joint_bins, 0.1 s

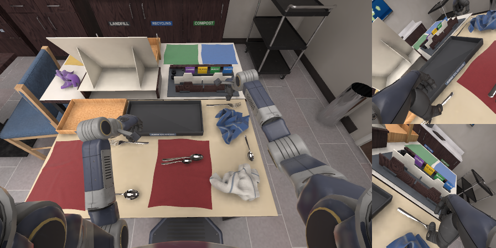R joints 18 51 -41 47 23 -53 12, 698 -213 86, 0 1 -100, 100 1 0, 11, tips 18 29 107, 18 66 107, 6 43 75, -10 40 66, -21 39 59. L joints 4 4 6 111 15 -81 -23, 449 212 113, 0 0 -100, -97 25 0, 41, tips 14 -19 124, 21 -75 125, 4 -75 125, -13 -75 122, -28 -77 110. Torso joints 707. Base. Head 0 56. Camera 104 0 706, 56 0 -83, 0 -100 0

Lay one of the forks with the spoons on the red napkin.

128 127 128 125 128 132 127 27 128 127 128 128 127 128 128 128 128 128 128 128 128 128 128 128 128 128 128 128 128 128 109 128 128 128 128 128 128 128 128 128 128 128 128 128 128 128 128 128 128 128 128 128
